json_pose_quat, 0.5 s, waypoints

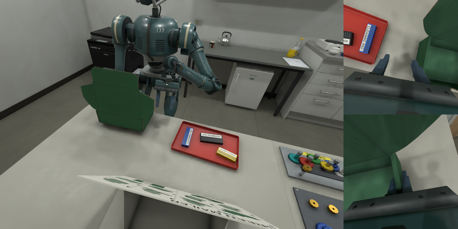R 521 -121 843, 56 2 -83, 2 -100 -1, 9. L 454 193 922, 49 2 -87, 3 -100 -1, 60. Base. Camera 1065 364 1387, -76 -16 -63, -25 97 6
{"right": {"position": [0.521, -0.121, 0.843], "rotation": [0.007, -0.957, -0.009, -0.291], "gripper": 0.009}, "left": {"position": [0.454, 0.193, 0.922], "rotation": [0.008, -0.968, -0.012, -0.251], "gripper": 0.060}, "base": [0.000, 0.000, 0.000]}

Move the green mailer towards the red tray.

{"right": {"position": [0.532, -0.113, 0.844], "rotation": [0.007, -0.956, 0.004, -0.292], "gripper": 0.000}, "left": {"position": [0.466, 0.251, 0.929], "rotation": [0.000, -0.972, 0.008, -0.237]}}
